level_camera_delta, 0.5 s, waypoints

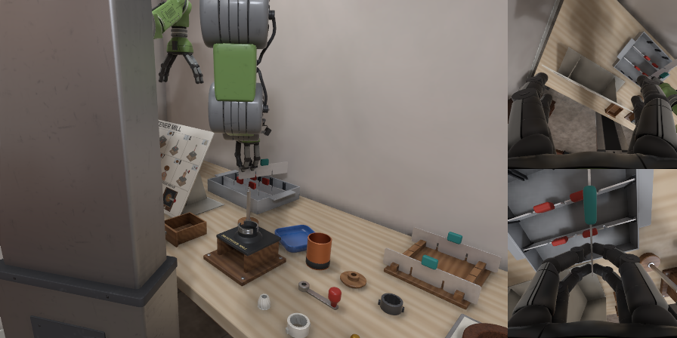R -16 345 1128, 1 100 -2, 48 -2 -88, 0, tips 18 -6 145, 18 5 146, -18 5 146, -18 -6 146. L -275 59 1314, 0 100 0, 97 0 -24, 126, tips 18 74 147, 18 -74 147, -18 -74 147, -18 74 147. Base. Camera 475, 1 30 95, 100 -2 0

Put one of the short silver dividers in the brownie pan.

R426509564501474500500t500527483i500460469m500461470r500538471 L499500500500500500500 B500500500
